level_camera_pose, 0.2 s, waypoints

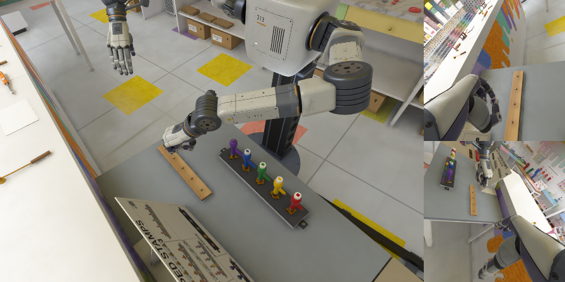R -327 526 826, 0 100 0, 7 0 -100, 96, tips 15 -12 123, 21 106 124, 4 106 125, -13 107 122, -28 104 102. L -131 641 496, -1 100 0, 97 1 -23, 6, tips 17 -32 106, 18 -61 108, 7 -44 63, -10 -42 56, -22 -41 51. Base. Camera 1638, -4 77 63, 100 5 0
R418631457500600500507500400096t500500500i500500500m500500500r500500500l500500500 L467660374499600500597501477006t500500500i500500500m500500500r500500500l500500500 B500500500

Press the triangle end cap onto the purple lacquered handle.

L481660378499600500598501480000t501498498i501505498r500499500l501501500
